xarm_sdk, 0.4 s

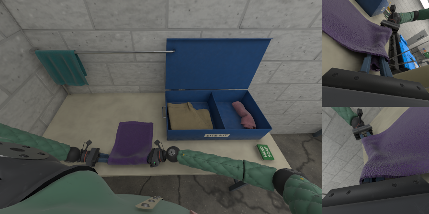R 369 252 34, -35 88 -32, 86 16 -48, 5. L 311 423 35, 35 -88 -33, -75 -47 47, 24. Base. Head 20 49. Camera 132 34 860, 62 22 -76, 34 -94 0
right.set_servo_cartesian([368.8, 252.1, 34.0, -124.1, -54.8, 50.4])
right.set_gripper_position(38)
left.set_servo_cartesian([310.9, 422.7, 34.7, 124.5, -54.8, -7.9])
left.set_gripper_position(185)
base.move(0.0, 0.0, 0.0)
head.move(20.1, 48.8)

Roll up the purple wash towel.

right.set_servo_cartesian([369.5, 251.8, 34.0, -124.5, -55.1, 50.8])
right.set_gripper_position(0)
left.set_servo_cartesian([299.6, 452.8, 41.2, 124.6, -54.9, -8.0])
base.move(0.0, 0.1, 0.0)
